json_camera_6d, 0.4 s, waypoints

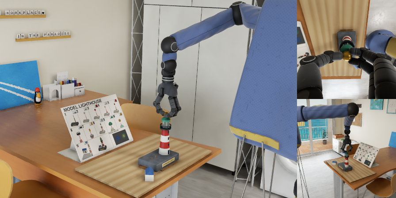R 88 86 1882, -4 96 26, 73 21 -65, 13, tips 0 -20 158, 15 16 160, -15 16 160. Base. Camera 834, 4 -96 -26
{"arm": {"position": [0.088, 0.086, 1.882], "rotation": [0.677, -0.161, 0.718, 0.734, 0.207, -0.646], "gripper": 0.013, "thumb": [0.000, -0.020, 0.158], "index": [0.015, 0.016, 0.160], "middle": [-0.015, 0.016, 0.160]}, "base": [0.000, 0.000, 0.000]}

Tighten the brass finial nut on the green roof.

{"arm": {"position": [0.089, 0.086, 1.883], "rotation": [0.998, 0.032, 0.052, 0.042, 0.260, -0.965], "gripper": 0.000, "thumb": [0.000, -0.014, 0.155], "index": [0.015, 0.012, 0.157], "middle": [-0.015, 0.010, 0.157]}, "base": [0.000, 0.000, 0.000]}
